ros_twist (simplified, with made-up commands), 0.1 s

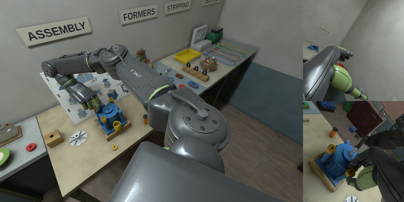R 479 -338 964, -8 1 -100, -100 3 8, 20, tips 15 29 125, 24 64 126, 6 64 126, -10 40 66, -22 39 59. L 433 336 1411, 95 -26 -16, -30 -91 -29, 96, tips 15 12 123, 21 -106 124, 4 -106 125, -13 -107 122, -28 -104 102. Base. Head -65 45. Camera 57 -72 1431, 30 -64 -71, -91 -43 0

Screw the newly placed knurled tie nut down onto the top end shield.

right_twist: {linear: {x: -0.004, y: -0.001, z: -0.003}, angular: {x: 0.00, y: 0.01, z: -0.84}}
right_gripper: {position: 0.003}
right_thumb: {thumb_x: 0.019, thumb_y: 0.137, thumb_z: -0.063}
right_index: {index_x: -0.013, index_y: -0.069, index_z: -0.032}
right_middle: {middle_x: 0.000, middle_y: -0.052, middle_z: -0.031}
right_ring: {ring_x: 0.000, ring_y: -0.002, ring_z: -0.010}
right_little: {little_x: 0.004, little_y: 0.000, little_z: -0.010}
left_twist: {linear: {x: 0.000, y: 0.000, z: 0.000}, angular: {x: 0.00, y: 0.00, z: 0.00}}
left_gripper: {position: 0.096}
left_thumb: {thumb_x: 0.000, thumb_y: 0.000, thumb_z: 0.000}
left_index: {index_x: 0.000, index_y: 0.000, index_z: 0.000}
left_middle: {middle_x: 0.000, middle_y: 0.000, middle_z: 0.000}
left_ring: {ring_x: 0.000, ring_y: 0.000, ring_z: 0.000}
left_little: {little_x: 0.000, little_y: 0.000, little_z: 0.000}
cmd_vel: {linear: {x: 0.000, y: 0.000}, angular: {z: 0.00}}
head: {pan: 0.00, tilt: 0.00}
